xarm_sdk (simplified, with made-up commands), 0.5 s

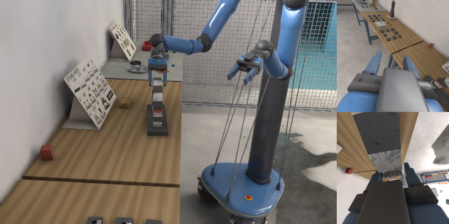R 660 -24 223, 24 53 -82, -91 41 0, 62. L 511 391 366, 86 35 -37, 38 -93 0, 62. Base. Camera 1339 1346 796, -43 -79 -43, -88 46 3
right.set_servo_cartesian([660.1, -23.6, 222.8, -179.9, 35.3, -114.0])
right.set_gripper_position(557)
left.set_servo_cartesian([510.7, 390.7, 366.3, -179.6, -68.0, 21.9])
left.set_gripper_position(564)
base.move(0.0, 0.0, 0.0)

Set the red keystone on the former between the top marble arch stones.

right.set_servo_cartesian([638.2, -30.4, 272.2, -179.8, 35.3, -114.0])
left.set_servo_cartesian([510.5, 390.5, 366.4, -179.6, -68.0, 21.9])
base.move(0.1, 0.1, 0.0)
